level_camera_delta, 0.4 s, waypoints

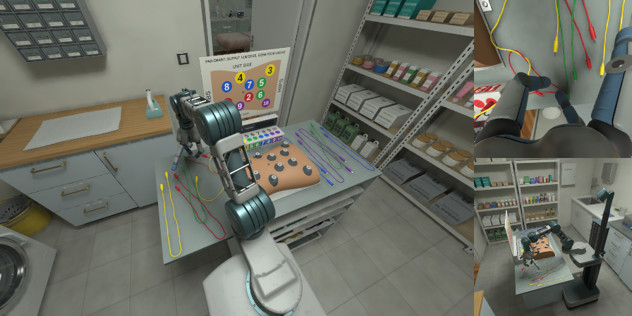R -210 574 598, -1 100 -1, -86 -1 50, 19, tips 0 -19 158, 124 0 138, 0 19 157, -124 0 138. Base. Camera 1570, 0 71 70, 100 0 0

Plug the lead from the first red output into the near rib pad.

R517468538501573499501i500500500m500500500r500500500 B500500500
